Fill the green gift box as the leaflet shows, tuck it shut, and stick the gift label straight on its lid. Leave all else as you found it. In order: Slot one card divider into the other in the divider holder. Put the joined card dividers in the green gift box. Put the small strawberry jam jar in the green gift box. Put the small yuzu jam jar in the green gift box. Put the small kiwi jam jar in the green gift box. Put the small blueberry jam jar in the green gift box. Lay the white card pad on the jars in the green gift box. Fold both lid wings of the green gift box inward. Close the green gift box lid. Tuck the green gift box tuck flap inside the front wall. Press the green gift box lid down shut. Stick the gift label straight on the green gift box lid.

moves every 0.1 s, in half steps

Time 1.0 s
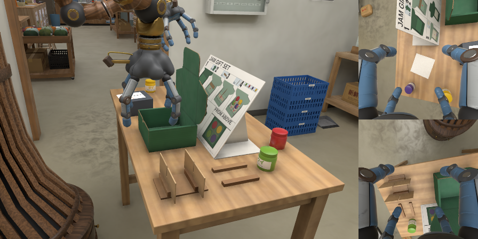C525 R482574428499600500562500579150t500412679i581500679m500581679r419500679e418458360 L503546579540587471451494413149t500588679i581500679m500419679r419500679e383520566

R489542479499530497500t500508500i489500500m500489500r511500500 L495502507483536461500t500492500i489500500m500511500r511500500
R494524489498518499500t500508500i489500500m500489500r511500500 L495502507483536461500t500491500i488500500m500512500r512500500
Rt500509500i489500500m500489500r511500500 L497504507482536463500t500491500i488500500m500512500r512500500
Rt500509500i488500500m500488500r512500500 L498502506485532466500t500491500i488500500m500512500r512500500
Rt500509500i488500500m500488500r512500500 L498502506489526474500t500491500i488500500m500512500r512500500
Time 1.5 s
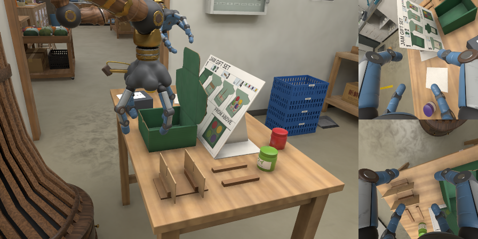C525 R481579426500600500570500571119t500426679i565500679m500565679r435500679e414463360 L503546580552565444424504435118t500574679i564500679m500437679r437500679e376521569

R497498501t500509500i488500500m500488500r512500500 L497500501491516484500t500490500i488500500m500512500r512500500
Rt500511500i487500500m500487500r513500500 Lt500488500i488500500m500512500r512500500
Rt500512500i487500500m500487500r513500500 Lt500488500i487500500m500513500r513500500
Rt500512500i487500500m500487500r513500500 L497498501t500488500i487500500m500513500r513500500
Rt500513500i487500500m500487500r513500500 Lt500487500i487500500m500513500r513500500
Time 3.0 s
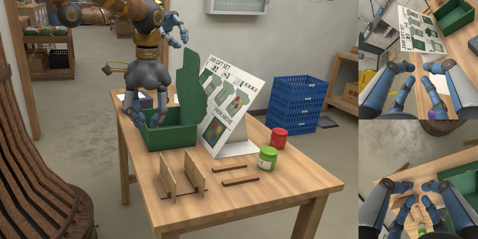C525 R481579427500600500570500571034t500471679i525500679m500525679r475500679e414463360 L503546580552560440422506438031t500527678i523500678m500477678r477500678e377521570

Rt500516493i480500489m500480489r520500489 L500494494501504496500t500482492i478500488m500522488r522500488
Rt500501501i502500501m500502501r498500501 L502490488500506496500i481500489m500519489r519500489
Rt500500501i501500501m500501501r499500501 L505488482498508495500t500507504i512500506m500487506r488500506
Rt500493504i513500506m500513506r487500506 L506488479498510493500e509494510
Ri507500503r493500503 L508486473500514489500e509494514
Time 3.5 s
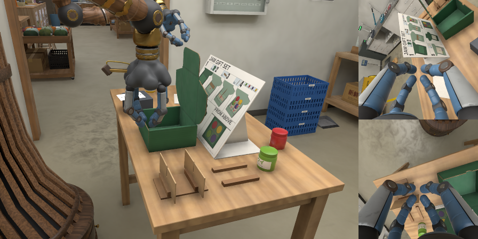C525 R481579427500600500570500571026t500476678i521500677m500521677r479500677e414463360 L504543575551558436418511444027t500524678i522500678m500478678r478500677e378520570

L509484471500516489500e512494513
L508480467498516489500t500501501e513494511
L507478464497518486500e512494513
L506478462498520484500i501500500e514494514
L505478459498520482500e513494516
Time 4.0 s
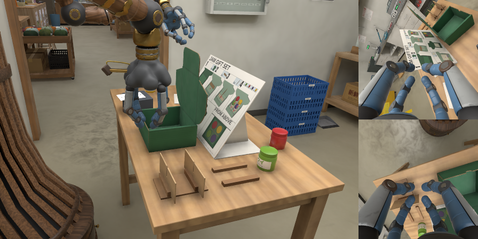C525 R481579427500600500570500571032t500474679i525500679m500526678r475500679e414463360 L507537564546550427411522459032t500526679i525500679m500474679r475500679e380519574

L504478456498522482500e512492518
L499480457496524483500e516492521
L497480458496524481500e515492523
L494482459496524481500e512490524
R497498501 L491484458495524481500e511490526
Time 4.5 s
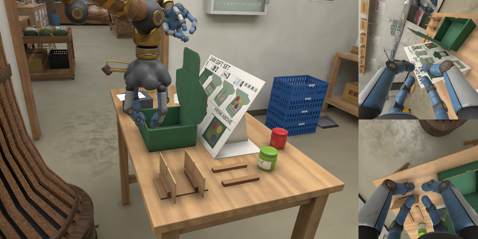C525 R481579427500600500570500571032t500474679i525500679m500526678r475500679e414463360 L507532551536541416409537479032t500526679i526500679m500474679r475500679e382518579

L485486460495524481500e509490527
L482490463494522483500e508490529
L479494466494522483500e508490529
L475498469493522484500e507490531
L472500472493522484500e507488533
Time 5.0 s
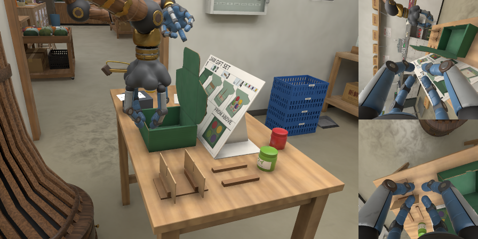C525 R481579427500600500570500571032t500474679i525500679m500526678r475500679e414463360 L502530540523532408414551496032t500526679i526500679m500474679r475500679e383516586

L469504475491522484500e504488534
L466510478491520486500e502488533
L463512484492518488500e500488532
L462516487491516490500e498488533
L461518491489514489500e498490533
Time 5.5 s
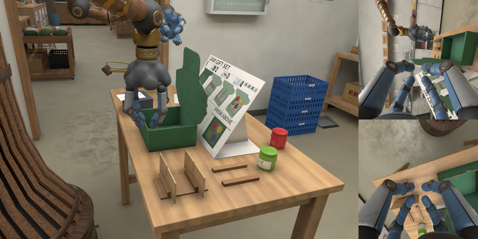C525 R481579427500600500570500571032t500474679i525500679m500526678r475500679e414463360 L492533535510522403421562505032t500526679i526500679m500474679r475500679e380514594

L461520496491512490500e496490533
L458520497490512492500e496488533
L457522501490510494500e495488530
L458524503491508495500e494490528
L459526506491506495500e494490528
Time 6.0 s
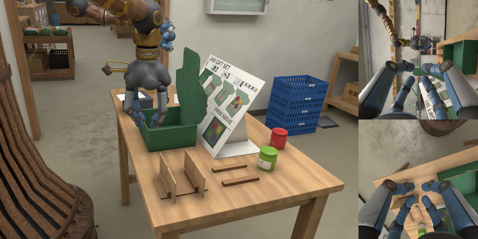C525 R481579427500600500570500571032t500474679i525500679m500526678r475500679e414463360 L481540534503512401427568506032t500526679i526500679m500474679r475500679e376512601

L461526506491506496500e494490528
L463524507493504497500e495490524
L463522507493504497500e494492521
L464520510494504498500e495492519
L469520509494502500500e495492518
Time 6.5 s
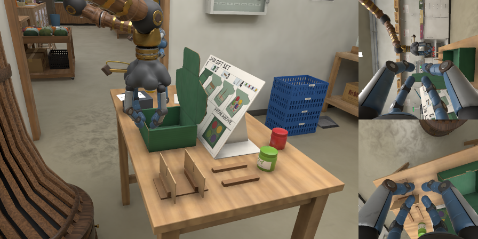C525 R481579427500600500570500571032t500474679i525500679m500526678r475500679e414463360 L471546536501505400429570503032t500526679i526500679m500474679r475500679e371511607

L471518508494500500500e496492516
L472518506496500499500e497494514
L476514508496500499500e498494510
L481510505e501496509
L485508505e503496508
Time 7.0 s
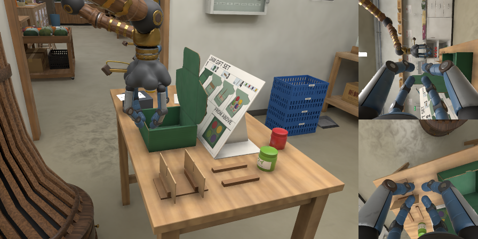C525 R481579427500600500570500571032t500474679i525500679m500526678r475500679e414463360 L465550538502501400429571500032t500526679i526500679m500474679r475500679e367510610

L488506504498500499500e505498504
hold
L496500500
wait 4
L496498499
L496496499
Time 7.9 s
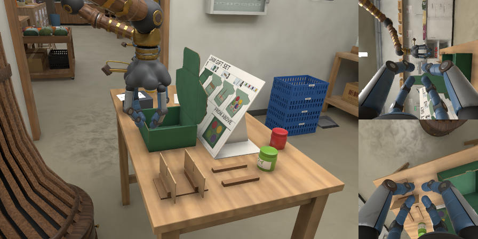C525 R481579427500600500570500571032t500474679i525500679m500526678r475500679e414463360 L464551538502500400429571499032t500526679i526500679m500474679r475500679e366510610

hold
hold
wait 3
Re504502501 Le507502503
hold
Re503506499 Le503510503
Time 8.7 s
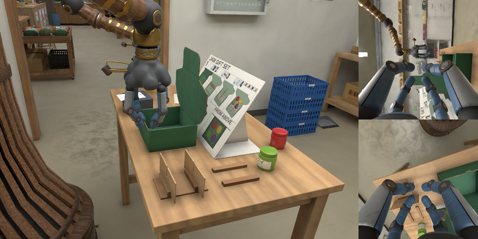C525 R481579427500600500570500571032t500474679i525500679m500526678r475500679e414463360 L464551538501500400429571499032t500526679i526500679m500474679r475500679e366511611

R498496499e503510497 Le500516504
Re503510497 Le500518504
Re505510498 Le502516505
Re505512498 Le500518504
Re504512495 Le500522506
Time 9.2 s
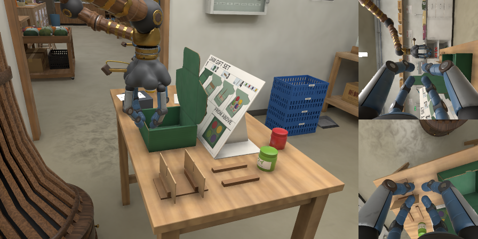C525 R481578427500600500570500571032t500474679i525500679m500526678r475500679e414466358 L464551538502500400429571499032t500526679i526500679m500474679r475500679e364516612

Re504514495 L497496501e500524506
Re504516495 Le500526506
Re504516495 Le499528508
Re505516493 Le499530508
Re505518493 Le501532509
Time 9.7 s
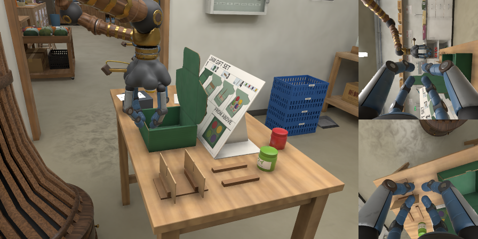C525 R481578427500600500570500571032t500474679i525500679m500526678r475500679e414470355 L464551538502501400429571499032t500526679i526500679m500474679r475500679e362523615

Re504520495 Le501532509
Re504518495 Le501532509
Re506518496 Le501532509
R497498501e504520495 Le501534509
Re504520495 Le503534510
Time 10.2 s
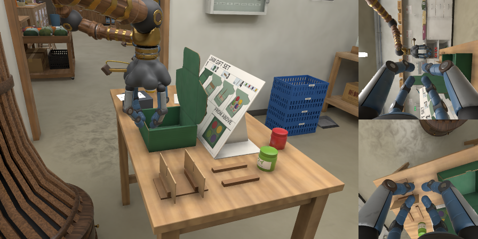C525 R481578427500600500570500571032t500474679i525500679m500526678r475500679e414475353 L464551538501501400429571499032t500526679i526500679m500474679r475500679e360532617

Re506520496 Le503534508
Re506520496 Le503534508
Re504520495 Le503534508
Re504520495 Le505532508
Re505520498 Le505532508
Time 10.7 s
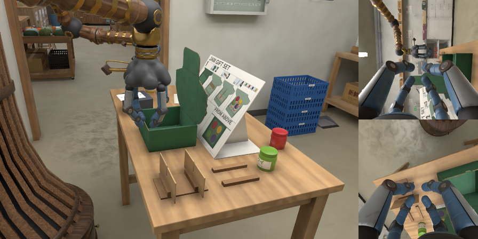C525 R481578427500600500570500571032t500474679i525500679m500526678r475500679e415480351 L464551538501500400429571499032t500526679i526500679m500474679r475500679e359542620

Re505520498 Le507532509
Re505520498 Le507532509
Re505520498 Le507532509
Re505520498 Le507532509
Re505520498 Le509532510
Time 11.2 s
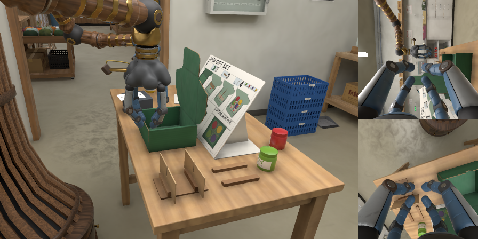C525 R481578427500600500570500571032t500474679i525500679m500526678r475500679e415485349 L464551538501501400429571499032t500526679i526500679m500474679r475500679e359550623

Re505520498 Le509532510
Re505520498 Le509532510
Re504520500 Le509532510
Re504520500 Le509530510
Re504520500 Le511530511
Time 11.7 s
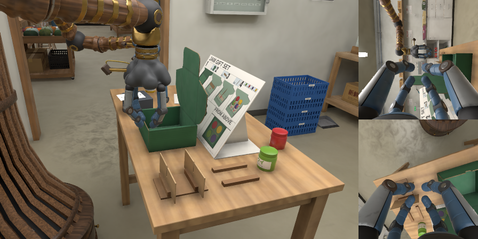C525 R481578427500600500570500571032t500474679i525500679m500526678r475500679e415490348 L464551538501500400429571499032t500526679i526500679m500474679r475500679e360559627

Re504520500 Le511530511
Re504520500 Le511530511
R497500501e504520500 Le511530511
Re504518500 Le513528509
Re504516501 L498500499e512524509
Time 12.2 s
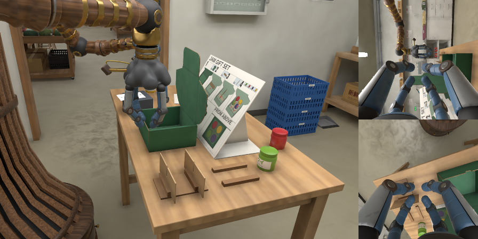C525 R481578427500600500570500571032t500474679i525500679m500526678r475500679e415495347 L464551538501501400429571499032t500526679i526500679m500474679r475500679e362567630

Re504514501 Le510520506
Re504514501 Le509518504
Re504512501 Le509516504
Re504510501 Le509514505
hold
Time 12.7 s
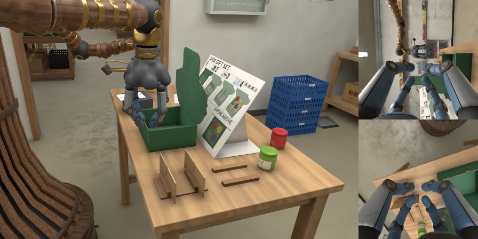C525 R481578427500600500570500571032t500474679i525500679m500526678r475500679e415498346 L464551538501500400429571499032t500526679i526500679m500474679r475500679e363572632

R498500499e504510501 Le508508501
hold
Re503508503 Le508508501
L498500499
hold
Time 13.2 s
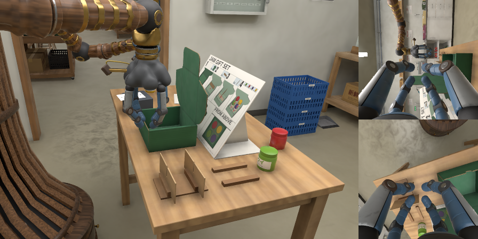C525 R481579427500600500570500571032t500474679i525500679m500526678r475500679e415500346 L464551538502500400429571499032t500526679i526500679m500474679r475500679e364574633

hold
hold
hold
B501495503
B503485510
B505473518
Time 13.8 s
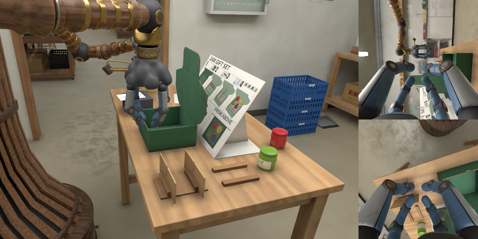C525 R482578427500600499569500572032t500474679i525500679m500526678r475500679e418500344 L464551538503500400429571498032t500526679i526500679m500474679r475500679e363574630

B506463524
B508454529
B510447534
B512442538
R499500502 L497500501 B512439539
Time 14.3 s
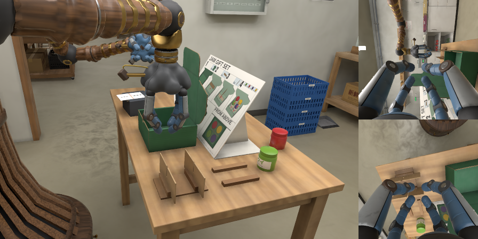C525 R494578419500600500561500579032t500474679i525500679m500526678r475500679e441500330 L464551528513500401430571491032t500526679i526500679m500474679r475500679e353574607

B512439540
B512441539
B511444536
B509450532
B508459527
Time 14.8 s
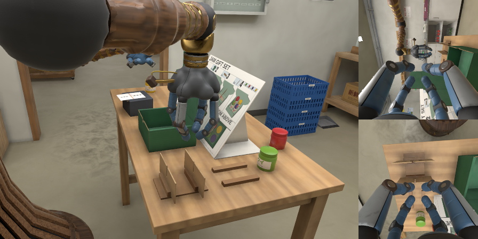C525 R514579412500600500548500588032t500474679i525500679m500526678r475500679e472500317 L467551514529500404432571480032t500526679i526500679m500474679r475500679e344574578

B506468521
B504478515
B502490507
hold
hold
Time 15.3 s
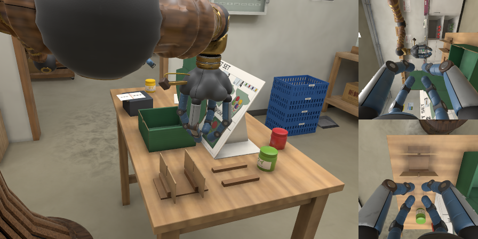C525 R520579411500600500544500590032t500474679i525500679m500526678r475500679e483500314 L468551511533500406433571477032t500526679i526500679m500474679r475500679e342574569

hold
hold
hold
hold
hold
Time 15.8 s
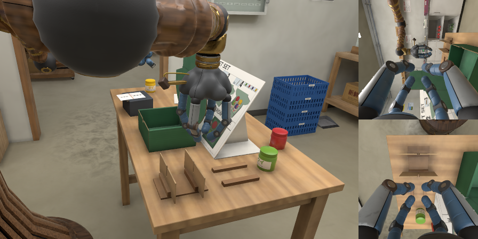C525 R519579411500600500544500590032t500474679i525500679m500526678r475500679e482500314 L468551511533500406433571477032t500526679i526500679m500474679r475500679e343574569

hold
R494512498t500503500i497500500m500497500r504500500
R493528497t500502499i497500499m500498499r503500499
R489548496t500505497i491500496m500492496r509500496
R485562494t500500501i499500500m500500501r501500500
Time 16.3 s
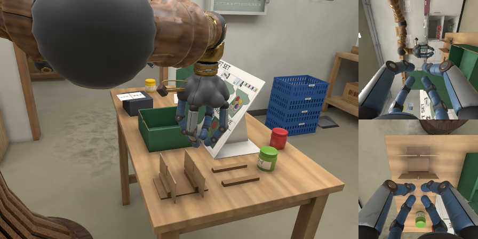C525 R518585411500600500544500590026t500477677i522500678m500523677r479500678e482504313 L468551511533500406433571477032t500526679i526500679m500474679r475500679e342574569

R486564497t500503499i495500498m500495498r505500498e496536500
R490560498t500506498i491500496m500491496r509500496e499528504
R494556498t500500501i502500502m500500501r498500502
R496552499t500499501i501500501m500501501r499500501
R496542499t500503498i496500498m500496498r504500498
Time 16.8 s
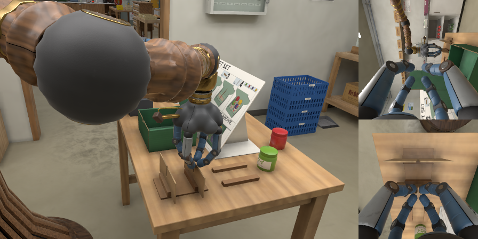C525 R516602410500600500544500590020t500479678i518500677m500519677r482500677e481513314 L468551511533500406433571477032t500526679i526500679m500474679r475500679e342574569

R498530499t500499501i503500502m500503502r496500502
R498514499
hold
R498498499i503500501
Rt500505500i495500500m500496500r505500500
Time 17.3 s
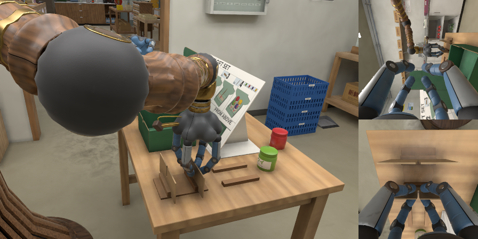C525 R516606410500600500544500590023t500478679i521500679m500521679r478500679e480516314 L468551511533500406433571477032t500526679i526500679m500474679r475500679e343574569

hold
Rt500505500m500495500r506500500
Rt500505500i494500500m500495500r506500500
Rt500505500i495500500m500495500r506500500
Rt500505500i494500500m500495500r506500500
